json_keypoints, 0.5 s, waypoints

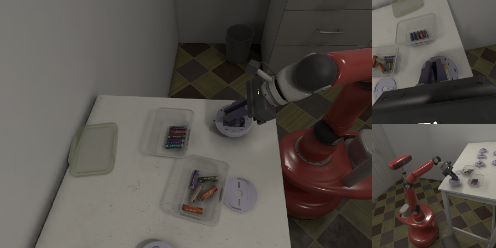R 512 207 1010, 72 0 -69, 1 -100 0, 13. Camera 550 576 1519, 12 -54 -83, -99 -11 -7
{"arm": {"points": [425.4, 206.9, 1093.0, 511.8, 223.7, 1009.8, 512.0, 190.5, 1009.9]}}

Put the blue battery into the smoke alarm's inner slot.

{"arm": {"points": [422.9, 205.3, 1082.2, 509.0, 216.8, 998.9, 509.4, 196.6, 999.0]}}
